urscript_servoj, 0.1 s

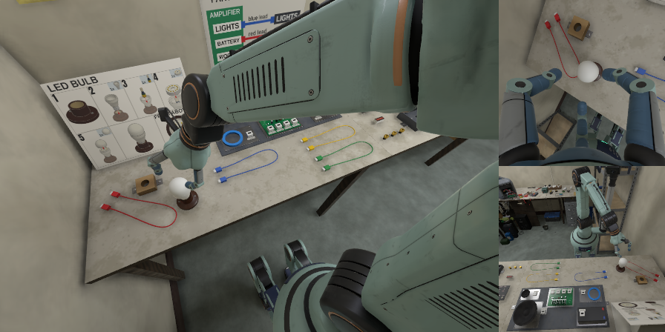R joints -27 -9 122 21 33 105, 354 248 195, 26 44 -86, -3 -89 -46, 70, tips 0 -43 147, 37 22 147, -37 22 146. Torso joints 149. Base. Head -23 56. Camera 49 182 587, 52 -22 -83, -39 -92 0
servoj([-0.4627, -0.1634, 2.1303, 0.3749, 0.5839, 1.8298])
rq_move(130)
set_thumb([0.000, -0.043, 0.147])
set_index([0.037, 0.022, 0.147])
set_middle([-0.037, 0.022, 0.146])
set_torso([0.149])
set_base([0.000, 0.000, 0.0000])
set_head([-0.4012, 0.9711])

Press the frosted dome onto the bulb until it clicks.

servoj([-0.3456, -0.2696, 2.2603, 0.8217, 0.5375, 1.3555])
rq_move(129)
set_head([-0.3996, 0.9707])
